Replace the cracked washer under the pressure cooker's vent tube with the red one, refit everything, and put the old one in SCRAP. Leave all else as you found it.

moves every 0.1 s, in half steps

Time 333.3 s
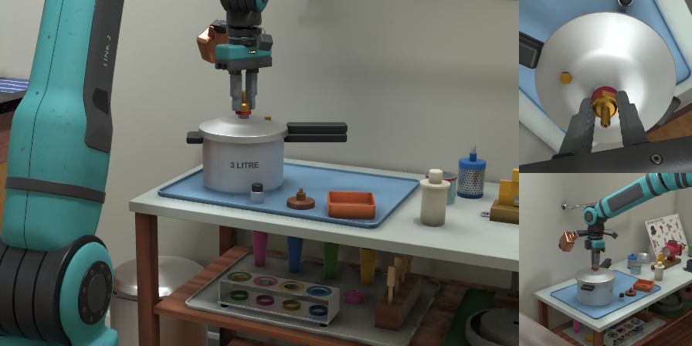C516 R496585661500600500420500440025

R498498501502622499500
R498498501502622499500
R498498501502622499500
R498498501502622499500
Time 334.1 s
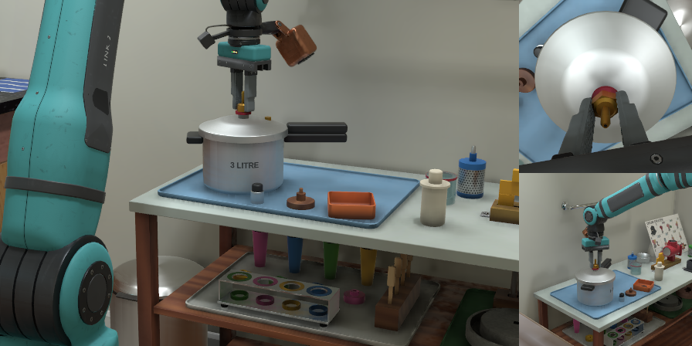C516 R496585661500600500439500580025

R500498500502622499500
R500498500502622499500
R497498499502622499500
R497498499502622499500
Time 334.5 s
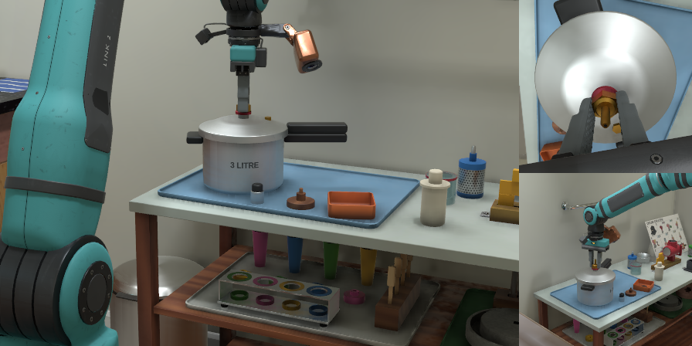C516 R496585661500600500513500599025

R499498498500622500500
R499498498500622500500
R499498498500622500500
R499498498500598500500
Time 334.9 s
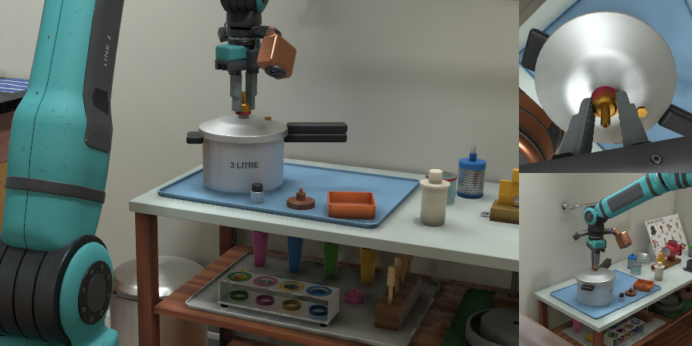C516 R496585661500600500580500560025

R499498498500556500500
hold
hold
hold
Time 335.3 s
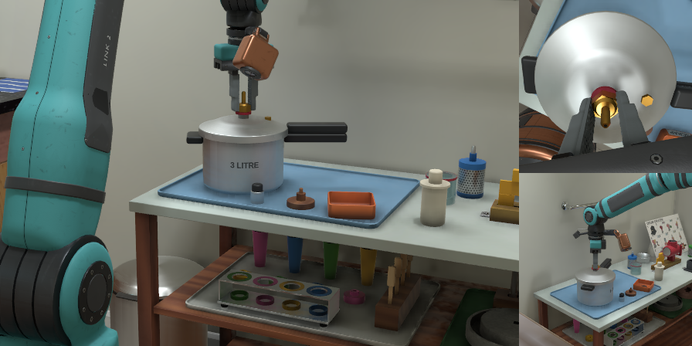C516 R496585661500600500592500539025

R499496498500500500511
hold
hold
hold
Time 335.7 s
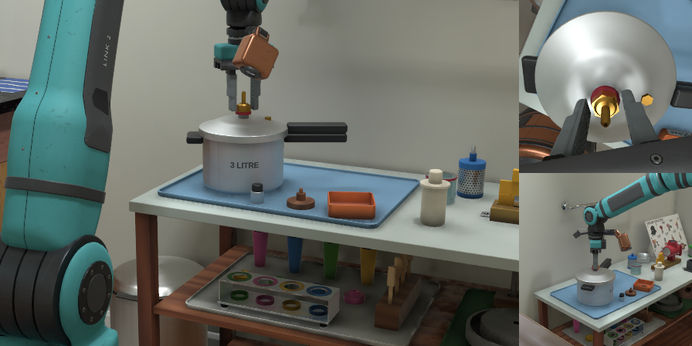C516 R496585661500600500592500539036

R498498501500492500500
R497498499500456500500
R499498498500416500500
R499498498502388499500
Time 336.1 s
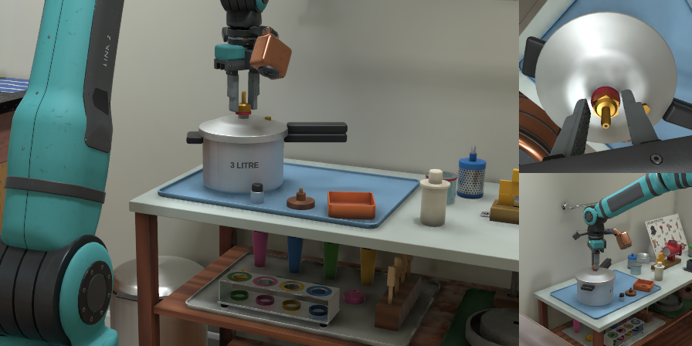C516 R496585661499600500574501567036

R499498498501380497500
R499498498501378497500
R499496498499378498500
R499496498500378500500
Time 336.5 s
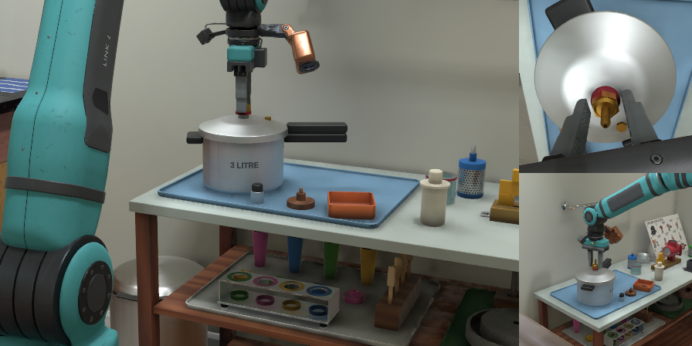C516 R496585661500600500505500600036

R499498498500378500500
R499498498500378500500
R499498498500378500500
R499496498500378500500
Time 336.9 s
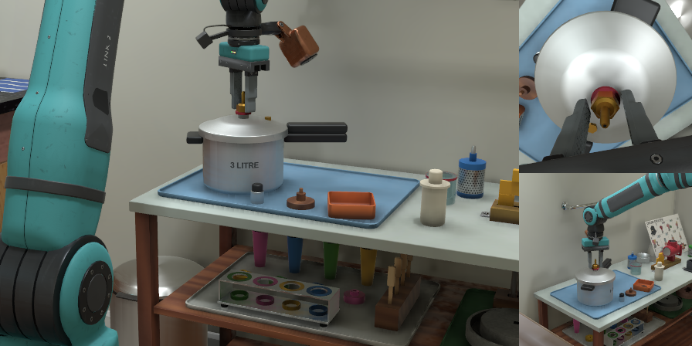C516 R496585661500600499432500574036

R499496498502380499500
R500496500502380499500
R499498498500378500500
R499498498500378500500
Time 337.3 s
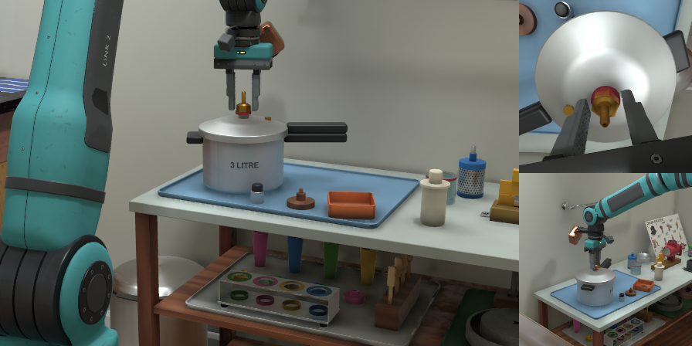C516 R496585661501600500400501504036

R499498498500386500500
R499496498500422500500
hold
R500498500
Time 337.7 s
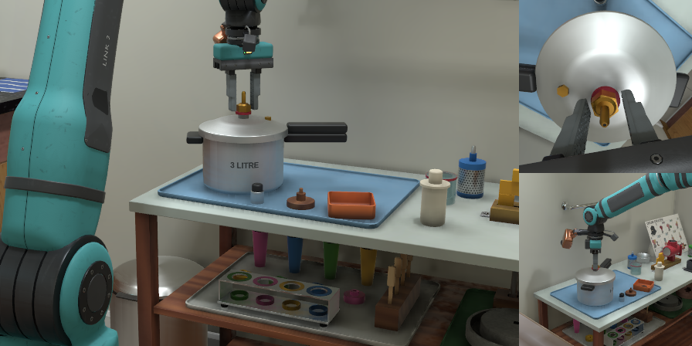C516 R496585661501600500408501461036

R500498500501500502500
hold
hold
R499498498500500500484
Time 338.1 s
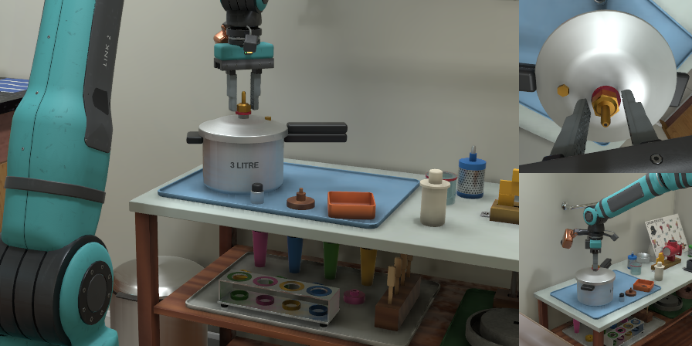C516 R496585661500600500408500461036

hold
hold
hold
R499498498500506500500
R499498498500528500500
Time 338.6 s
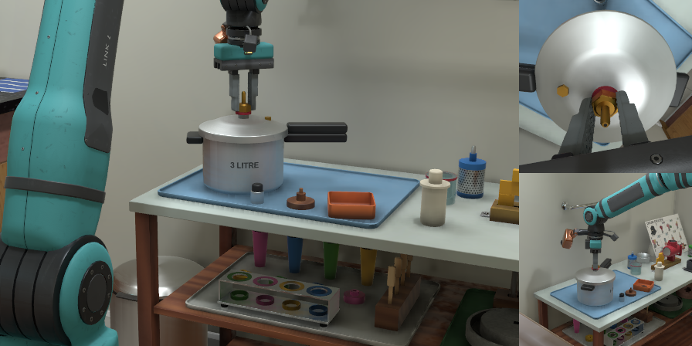C516 R496585661500600500408500462025

R499498498500552500500
R499498498500570500500
R499498498500572500500
R499498498500556500500
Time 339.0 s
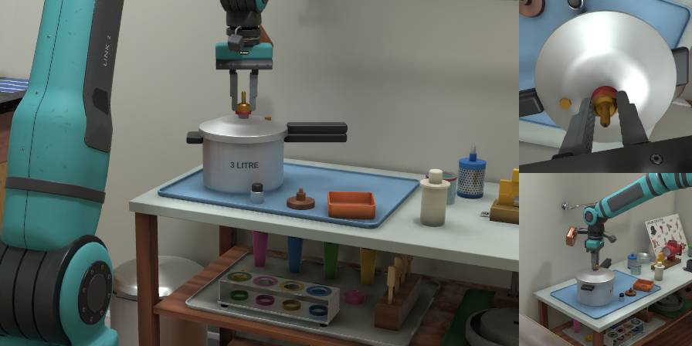C516 R496585661500600500400500499025

R497498499500538500500
R498498501500528500500
R498498501500526500500
R500498500500524500500
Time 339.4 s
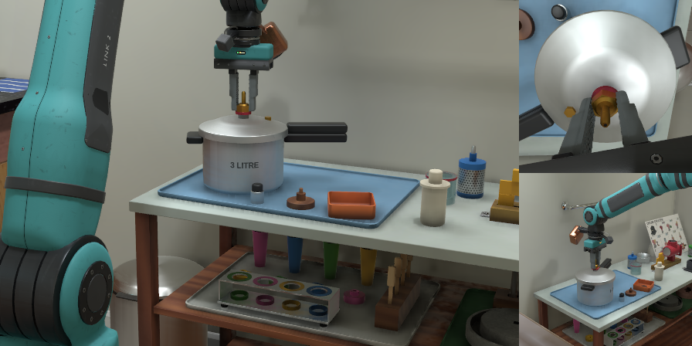C516 R496585661500600500402500522025

R499498498500524500500
R499498498500524500500
R499498498500524500500
R497498499500524500500
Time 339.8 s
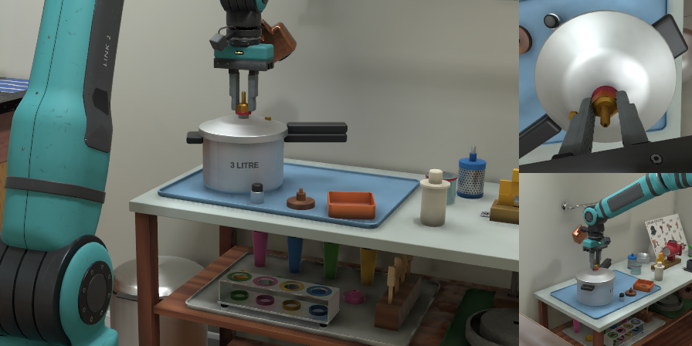C516 R496585661500600500407500537025

R497498499500524500500
R497498499500524500500
R499498498500524500500
R500498500500524500500
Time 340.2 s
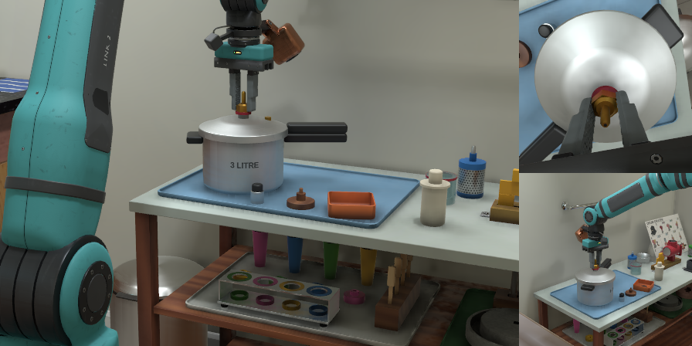C516 R496585661500600500414500551025

R500498500500524500500
R497498499500526500500
R497498499500526500500
R497498499500524500500
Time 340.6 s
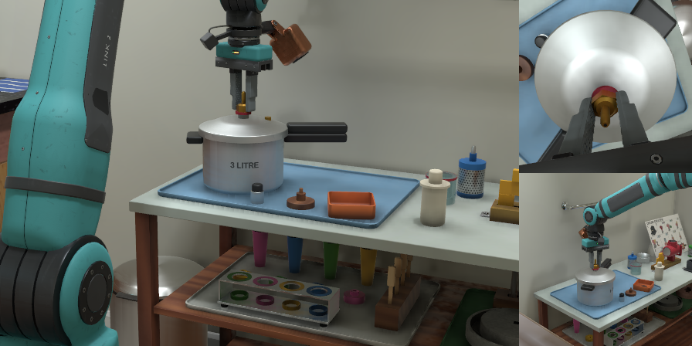C516 R496585661500600500423500564025

R497498499500524500500
R499498498500520500500
R499498498500494500500
hold
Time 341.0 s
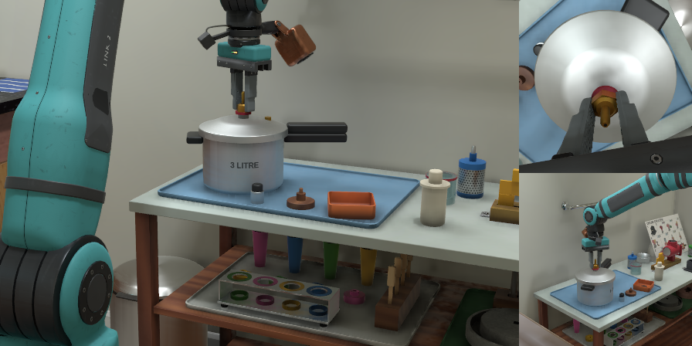C516 R496585661500600500430500571025

hold
hold
hold
R499498498500498500515
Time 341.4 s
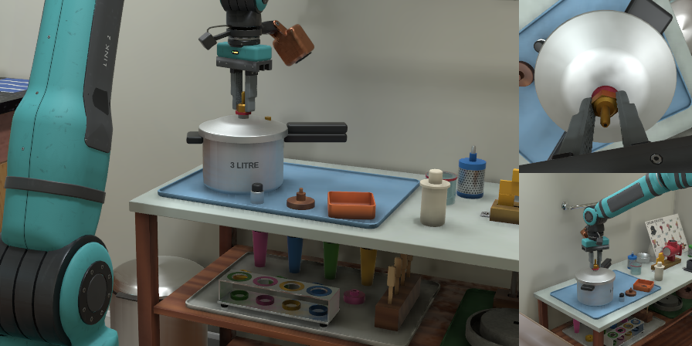C516 R496585661500600500427500568025

hold
hold
hold
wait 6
R499480498
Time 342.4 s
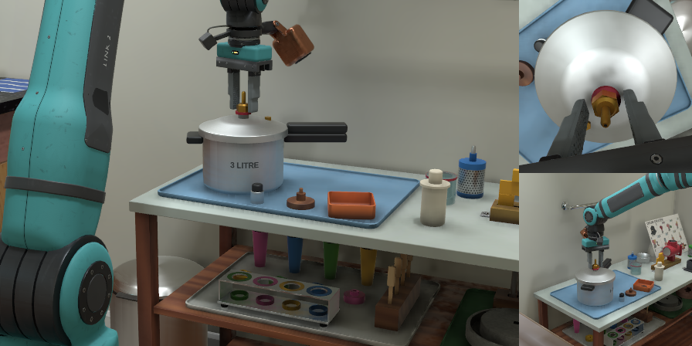C516 R496585661500600500426500567040

R499462498
R499442498
R500438496
R502442483506496499500
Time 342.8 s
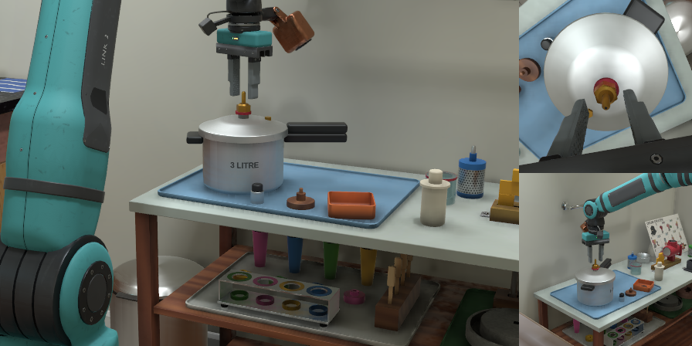C516 R496577661500600500426500567040

R507454462513492500505
R513474434522484500500
R517494416529480499500
R517514412532476497500
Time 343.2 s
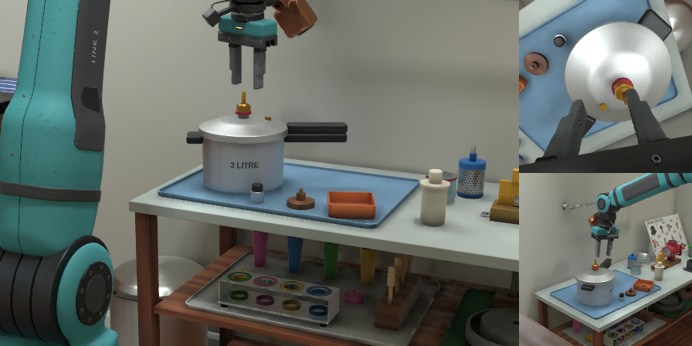C516 R498572651500599512421493560045

R517524416533476494500
R516534426534474491500
R515540434535474489500
R513548443534476487500
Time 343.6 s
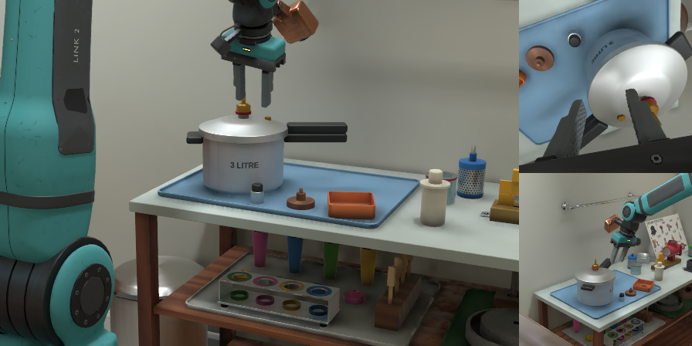C516 R501578637501594533411485544045

R511554451534476487500
R508560464531476486500
R507560471528478485500
R506558481526482484500
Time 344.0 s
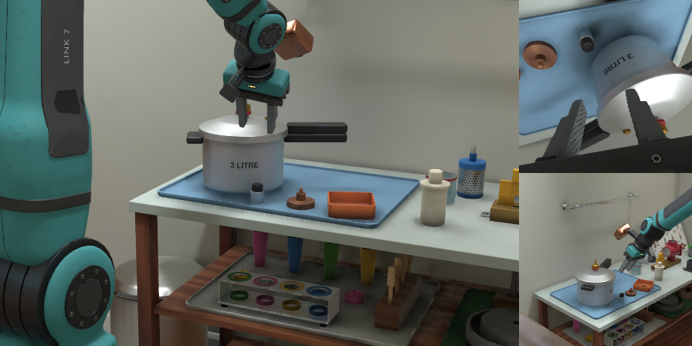C516 R503589630502585552405486527045

R502554490521484484500
R500550496519484485500
R500550500518484486500
R500552500519486488500
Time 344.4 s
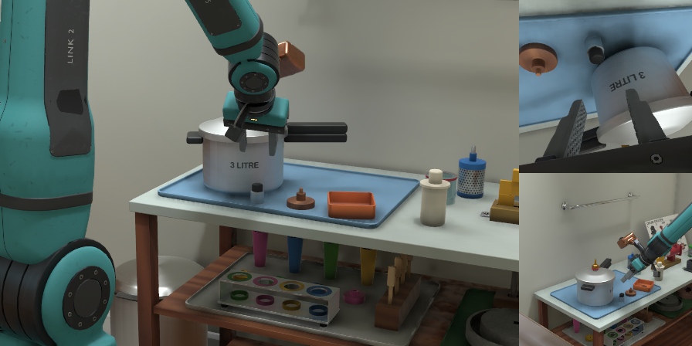C516 R503599628504578563402492516045

R498554501517486489500
R499550503516488487500
R501548502514490488500
R501536502511494492500
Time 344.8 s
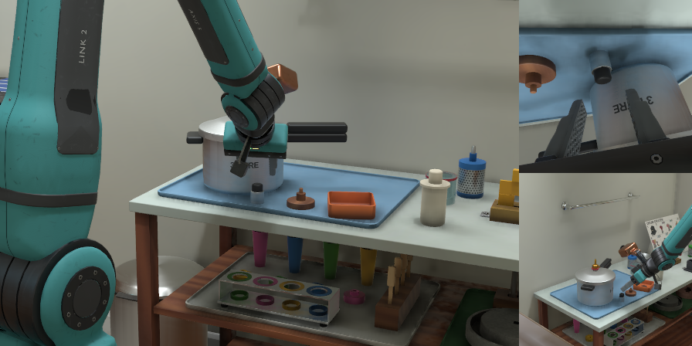C516 R503609629504571571400498507045

R500520500
hold
hold
R499498498
hold
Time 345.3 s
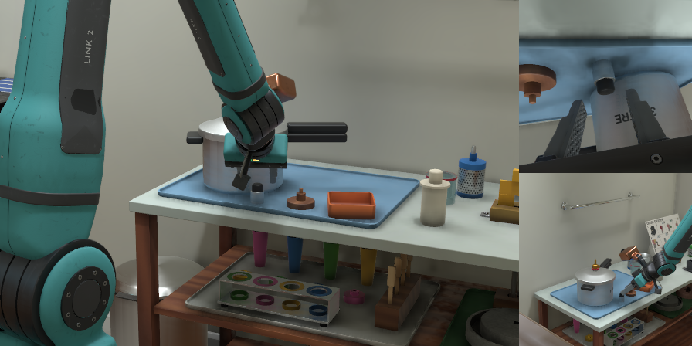C516 R504612629504569573400500506045

R498504501
R498514505499498498500
R497528511
R497538515
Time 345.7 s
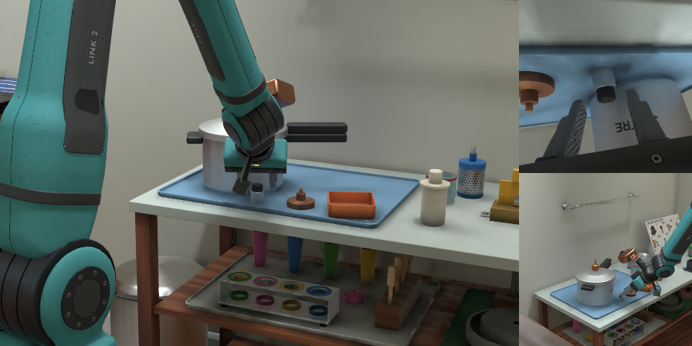C516 R503615630504569572400500505045

R497542515
R500536513
R500522509
R500508504
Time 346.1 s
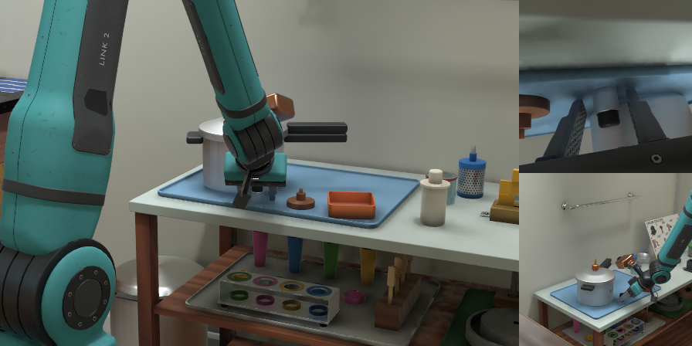C516 R504622633504569572400500505045

hold
hold
R499498498500500500477
hold
hold
